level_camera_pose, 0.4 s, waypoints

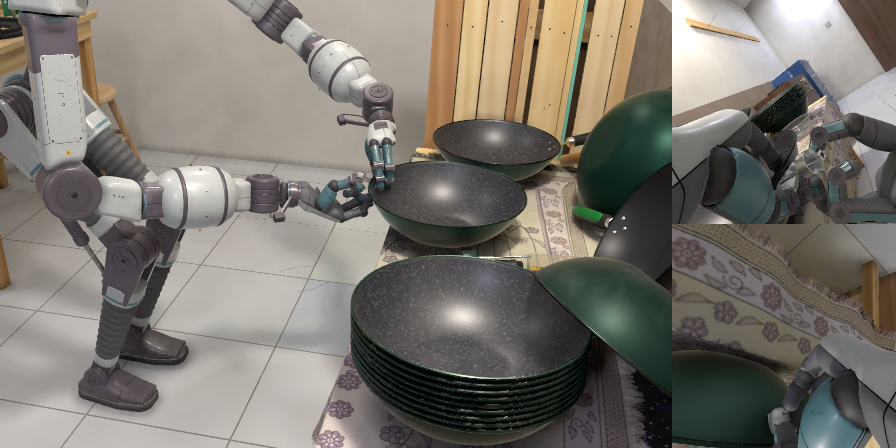R 87 720 1572, 86 -50 -6, 49 80 36, 5, tips 24 40 133, 26 76 135, 9 54 92. L 121 718 1600, 8 86 -50, -5 51 86, 5, tips 27 -55 151, 28 -95 155, 6 -64 150. Base. Camera 1347, 1 46 89, 100 -2 0
R522680643586450494549580536005t500500500i500500500m500500500 L530679650508586450495551586005t500500500i500500500m500500500 B500500500

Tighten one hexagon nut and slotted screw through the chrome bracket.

R523679643586450494549580536005i499500500m500499501 L530679650508586450495551586000t496496498i501502500m500502499
